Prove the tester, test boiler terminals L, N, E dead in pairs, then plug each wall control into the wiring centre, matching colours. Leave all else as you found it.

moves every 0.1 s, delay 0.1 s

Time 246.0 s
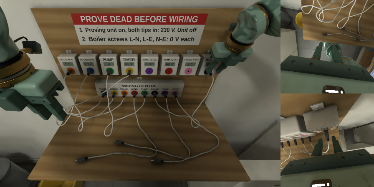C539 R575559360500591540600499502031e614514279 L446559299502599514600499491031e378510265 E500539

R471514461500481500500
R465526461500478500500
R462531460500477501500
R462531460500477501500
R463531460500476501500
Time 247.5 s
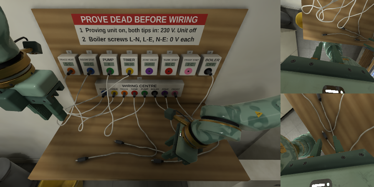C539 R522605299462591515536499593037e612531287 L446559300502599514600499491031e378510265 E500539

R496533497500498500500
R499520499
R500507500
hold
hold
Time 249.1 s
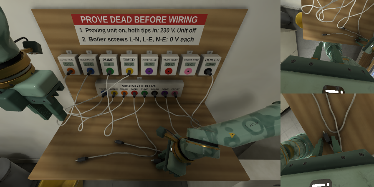C539 R518621298461591514532500595015e607543293 L446559300502599514600499491031e378510265 E500539

hold
hold
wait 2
R500489502500501500500
R501476506500503500500
R503468517500509500500
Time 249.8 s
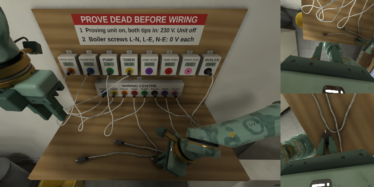C539 R518619298461591514533500595012e607542292 L446559300502599514600499491031e378510265 E500539

R505467530500515500500
R508468539500519500500
R510469542500521499500
R514466540500523499500
R518462536500523500500
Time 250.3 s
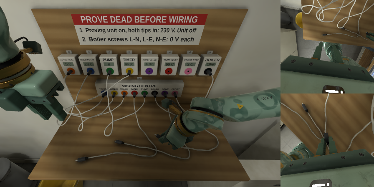C539 R522603314466591524557500582012e608532290 L446559300502599514600499491031e378510265 E500539

R525461528500523500500
R531459522500523499500
R534458519500523499500
R536457517500523500500
R536457516500522500500
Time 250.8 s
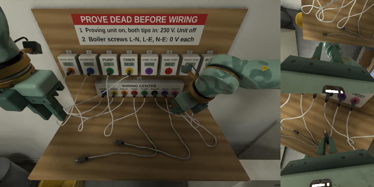C539 R536581329480591535587500550012e613521284 L446559300502599514600499491031e378510265 E500539

R535460518499522499500
R529473526499523499500
R521488535500522499500
R513498538500517499500
R507502537500511499500
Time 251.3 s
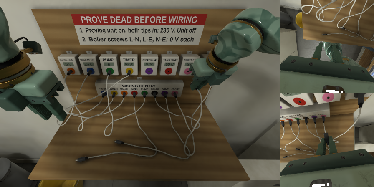C539 R552564342496592539599500510012e614514280 L446559300502599514600499491031e378510265 E500539

R503503533501505499500
R501502529
R500501518
hold
hold
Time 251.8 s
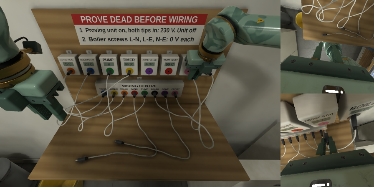C539 R554565358500592540600500500012e606514287 L446559300502599514600499491031e378510265 E500539

hold
hold
R499501500
hold
hold
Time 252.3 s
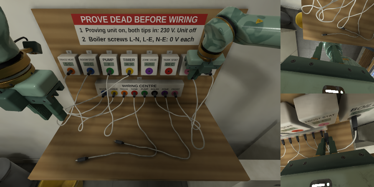C539 R554565358500592540600499500012e606515287 L446559300502599514600499491031e378510265 E500539

hold
hold
hold
hold
hold
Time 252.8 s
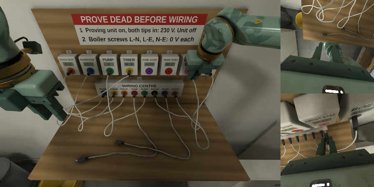C539 R554565358501592540600499500012e606515287 L446559300502599514600499491031e378510265 E500539

hold
hold
R501499503
R501499507501501501500
R501499509
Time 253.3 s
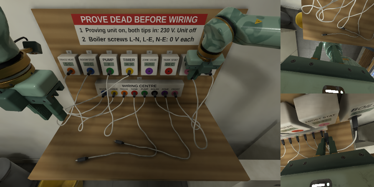C539 R554565359501592540600499500012e606515287 L446559300502599514600499491031e378510265 E500539

R501499510502500500500
R500499511
R500499511
R500499515
R501500515
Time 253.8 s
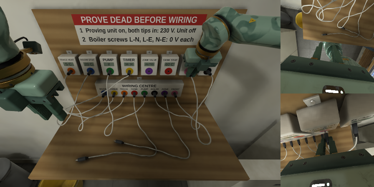C539 R554565364500591541600500499012e604515290 L446559300502599514600499491031e378510266 E500539

R501500513
hold
hold
hold
hold
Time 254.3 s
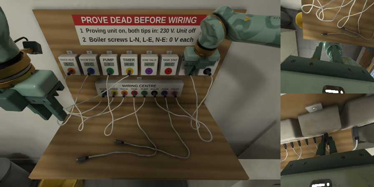C539 R554565367500592540600500500012e602516292 L446559300502599514600499491031e378510266 E500539

hold
R502500504501500500500
R502500500500500500516
R501500499
hold
hold
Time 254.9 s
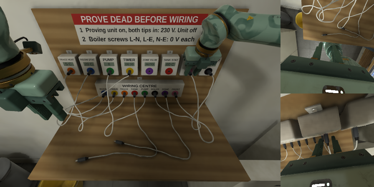C539 R555565365500592539600500500028e603515290 L446559299502599514600499491031e378510265 E500539

R500497497500500500500
R500488490
R497479481500499500504
R486485471500495500500
R473499465500490500504
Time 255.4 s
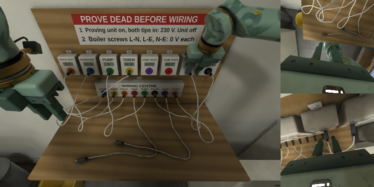C539 R554560361500592540600500500030e604513287 L446559299502599514600499491031e378510265 E500539

R462514464500486500500e501500499
R457524466500484500500e496504505
R454528465500483500500e492506509
R454528465500483501500
R453530466500482501500
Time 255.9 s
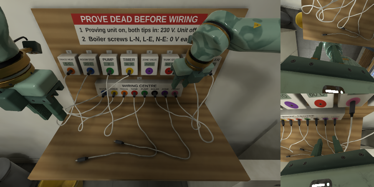C539 R535567343490591539597499525034e604513288 L446559299502599514600499491031e378510265 E500539

R452529469500482501500
R451530471500481501500
R450531474500481501503
R449532477500481501500
R448533479500480501500
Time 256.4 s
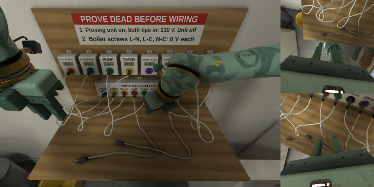C539 R509584327477591534583500556037e591519298 L446559299502599514600499491031e378509265 E500539

R449532480501480501500
R451532481501481501500
R461535486500485501500
R474538491500490501500
R487537496
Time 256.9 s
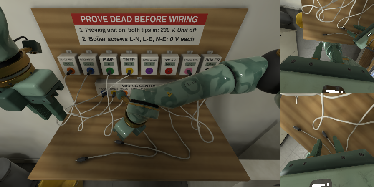C539 R483602317467591524560500580037e571530306 L446559299502599514600499491031e378509265 E500539

R495534499
R499521500500500500500
hold
R500500500
hold
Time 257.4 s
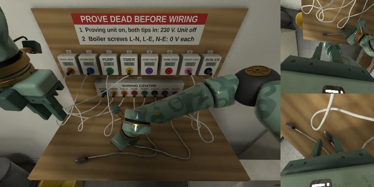C539 R480615316465591523557500583037e566539307 L446559299502599514600499491031e378510265 E500539

R501501500
R502505500
R502510501
R500513502
R498512502
R498507501
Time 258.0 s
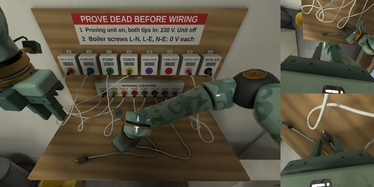C539 R480619316465591523557500582037e566542307 L446559299502599514600499491031e378510265 E500539

R499502500
hold
hold
R499501500500500500463
hold
hold
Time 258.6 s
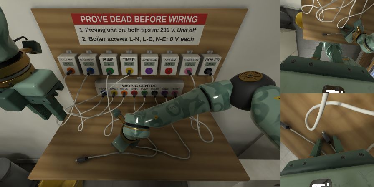C539 R480621317466591524557500582033e565543307 L446559299502599514600499491031e378510265 E500539

R500501499
hold
hold
R509491495500503500500
R518481491500507500500e518490499
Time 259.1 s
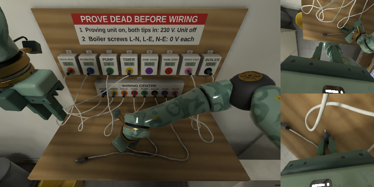C539 R479621317466591524556500583012e565543307 L446559299502599514600499491031e378510265 E500539

R523470494500512500500
R524463499499515500500
R524458505499517500500
R525455509500519499500
R524453514500521499500
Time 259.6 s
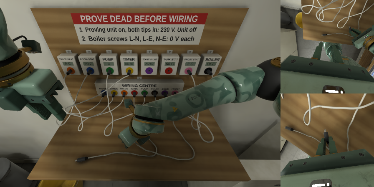C539 R491605315471591530573501568012e575532305 L446558299502599514600499491031e378509265 E500539

R523454518500521499500
R521454522500520500500
R520455525500519500500
R519457528499519500500
R517460531500520499500
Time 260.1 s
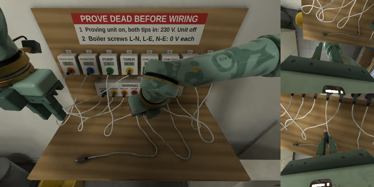C539 R503580326485591539593500536012e582516300 L446559299502599514600499491031e378509265 E500539

R514469537500519499500
R510480540500517500500
R507487540501513500500
R505492538501509500500
R503496534
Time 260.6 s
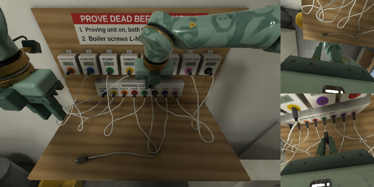C539 R510565345498591541600500505012e578509298 L446559299502599514600499491031e378509265 E500539

R501499528501501500500
R500500517
hold
hold
hold
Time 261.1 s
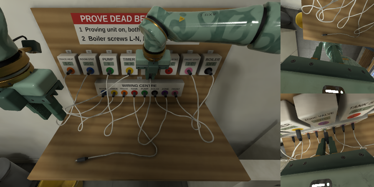C539 R510564357499591541600500500012e574511300 L446559299502599514600499491031e378509265 E500539

hold
hold
hold
hold
hold
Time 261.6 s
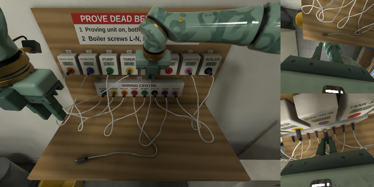C539 R510564357499591541600500501012e574511300 L446559299502599514600499491031e378509265 E500539

hold
hold
hold
R500499504
R500499509
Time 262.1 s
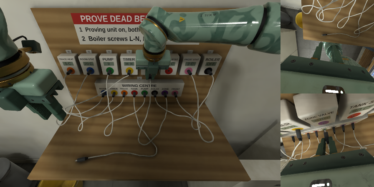C539 R510564357499591541600500501012e574511300 L446559299502599514600499491031e378509265 E500539

R500499510500501499500
R500499510
R501499511501500500500
R501500512
R501499513
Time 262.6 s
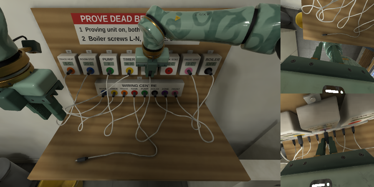C539 R511564363500591541600500500012e571512301 L446559299502599514600499491031e378509265 E500539

R501500516
R501500515
hold
hold
hold
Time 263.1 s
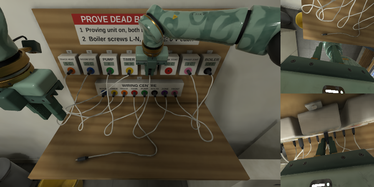C539 R510564366500592539600500500012e569513303 L446558300502599514600499491031e378510266 E500539

hold
R501500505501500500500 L483501503
R501500500500500500516 L466501503
R501500499 L458501501
R501498497500500499504 L461500499
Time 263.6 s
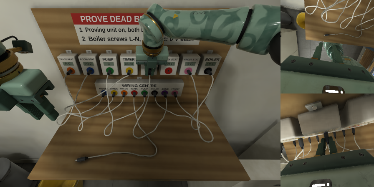C539 R511564365500592539600500500026e569513302 L439559299502599514600499491031e374513260 E500539

R501487489 L477499498
R498479480501499500500 L492499499
R488486471502492501500e510491495
R477500465502484500503e508500499
R467515463503478500500
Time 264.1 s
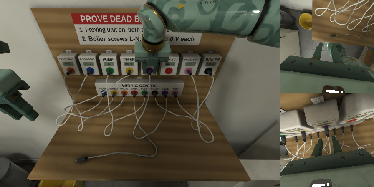C539 R508559357498592540600500505030e572509299 L429559299502599514600499491031e369520253 E500539

R460525463503475501500
R459530463503474502500
R459530463503473502500
R459530462503473502500
R459530462503473503503
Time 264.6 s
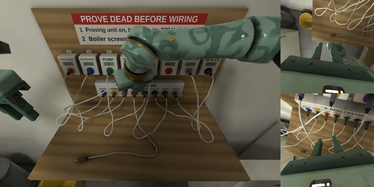C539 R488571338479589541588499548033e571515302 L429559299502599514600499491031e369519253 E500539

R460530462502473503500
R460531462502473503500
R459531461502473504500
R459530460502473504500
R460530460502473504500
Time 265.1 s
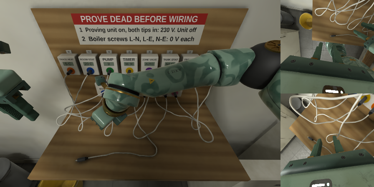C539 R466588317457586528553499585036e561527306 L429559299502599514600499491031e369519253 E500539

R462531462501474504500
R471533472501480504500
R481536482500487503500
R490537491500494501500e487519498
R496533498e491514498
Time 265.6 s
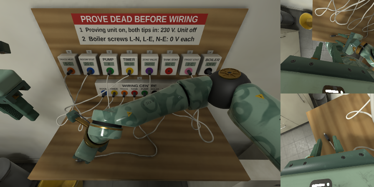C539 R449606300444582509515500599036e549542306 L429559299502599514600499491031e369519253 E500539

R499520500
hold
hold
hold
hold
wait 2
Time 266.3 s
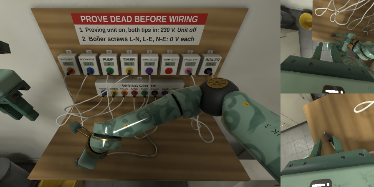C539 R448615300444582508515500599036e546546306 L429559299502599514600499491031e369519253 E500539

R501499500
hold
R500499500
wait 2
R499505500500499500500
R497511501500498500500
R496513501
R496512500
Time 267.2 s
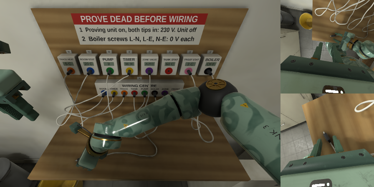C539 R447617300444582508513500599036e546548306 L429559299502599514600499491031e369519253 E500539

R497507500
hold
hold
R501500499500500500464
hold
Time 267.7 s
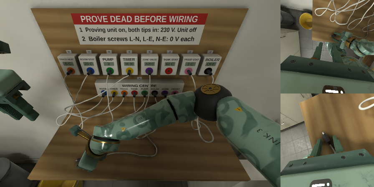C539 R446620300444582507513500599036e544550305 L429559299502599514600499491031e369519253 E500539

hold
hold
hold
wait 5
R497486500500502500500
R496470501500505500500
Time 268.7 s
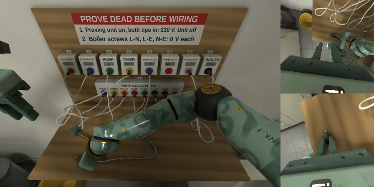C539 R446620300444582508513500599013e544550305 L429559299502599514600499491031e369519253 E500539

R503459503500509500500
R513454506500512500500
R523451509500515500500
R530451511500518500500
R536454513500519500500
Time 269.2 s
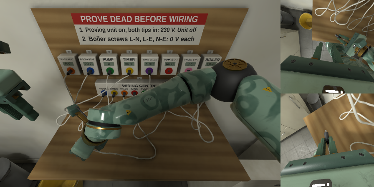C539 R452597303446582520534500594013e549535306 L429559299502599514600499491031e369519253 E500539

R542458515500519499500e535470497
R549465516499519499500
R553470518499520500500
R556472519500520499500
R557474520500520499500
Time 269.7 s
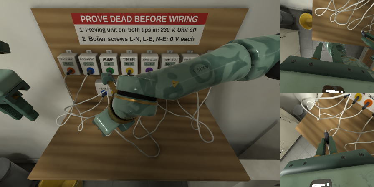C539 R477577312456582537565500576013e569519304 L429559299502599514600499491031e369519253 E500539

R557476522500520499500
R557479524500521499500
R556483526500522499500
R555487529499522499500
R554490531499522499500
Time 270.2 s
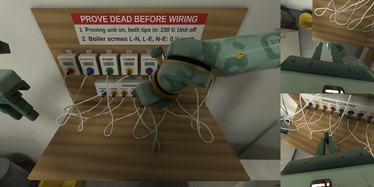C539 R507565324474582551589500546013e591511295 L429559299502599514600499491031e369519253 E500539

R552493532500522499500
R545496535500521499500
R536500538500520500500
R524503539500516500500
R514504538501511499500
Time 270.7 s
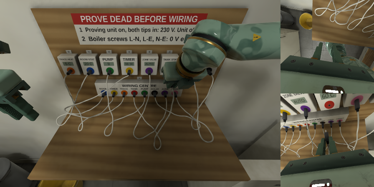C539 R530563343494583556600501510013e601510289 L429559299502599514600499491031e369519253 E500539

R507503535501506499500
R503501531
R501500519
hold
hold
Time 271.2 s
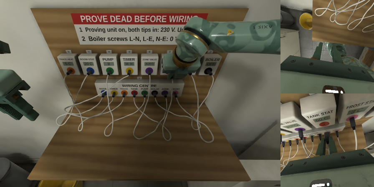C539 R533564357499583556600500502013e597512292 L429559299502599514600499491031e369519253 E500539

R500500500
hold
hold
hold
R500500504500499500500
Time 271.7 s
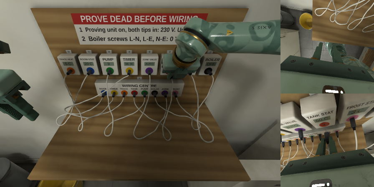C539 R533564358499582557600500502013e596513293 L429559299502599514600499491031e369519253 E500539

R500500508
R500500510
R500499510
R500499511
R500499512
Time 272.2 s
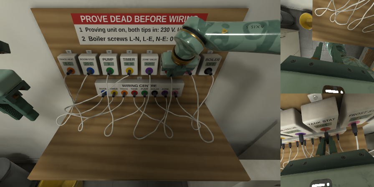C539 R533564362499583556600500503013e595513294 L429559299502599514600499491031e369519253 E500539

R500500513
R501500514
R501500511
R501500511
hold
